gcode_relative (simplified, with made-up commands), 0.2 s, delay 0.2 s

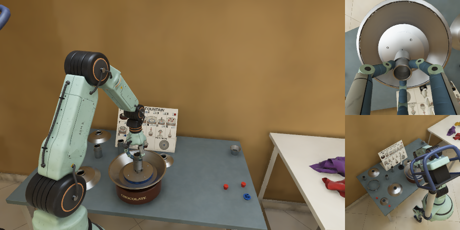R 397 -129 220, -2 -2 -100, 75 66 -3, 34, tips 0 -26 146, 22 11 146, -20 13 146. Base. Camera -441 -356 913, 88 6 -47, 9 -100 4

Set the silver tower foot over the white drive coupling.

G91 G1 X-0.2 Y-0.2 Z-0.5 A0.0 B0.0 C0.0 S18.9
